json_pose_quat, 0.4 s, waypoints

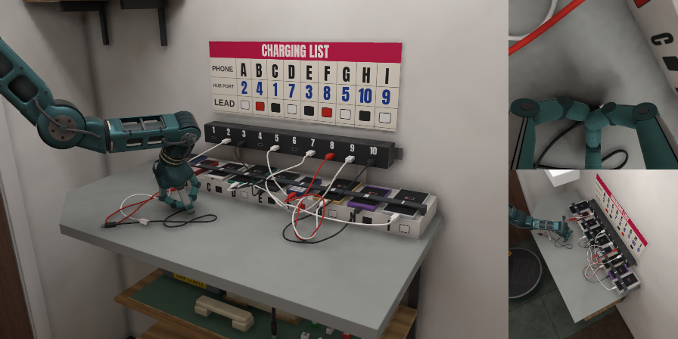R 545 47 4, 32 11 -94, 73 -67 17, 4, tips 0 -14 136, -1 -1 130, -14 8 136. Base. Camera 146 -1018 491, 46 82 -33, 87 -50 -3
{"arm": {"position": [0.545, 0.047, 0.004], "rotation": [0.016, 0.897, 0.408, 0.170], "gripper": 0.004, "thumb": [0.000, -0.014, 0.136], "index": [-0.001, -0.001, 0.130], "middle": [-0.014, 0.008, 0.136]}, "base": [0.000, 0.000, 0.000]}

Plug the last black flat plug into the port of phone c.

{"arm": {"position": [0.544, 0.047, 0.003], "rotation": [0.024, 0.878, 0.400, 0.261], "gripper": 0.000, "thumb": [0.000, -0.005, 0.130], "index": [-0.004, -0.002, 0.128], "middle": [-0.001, 0.001, 0.127]}}
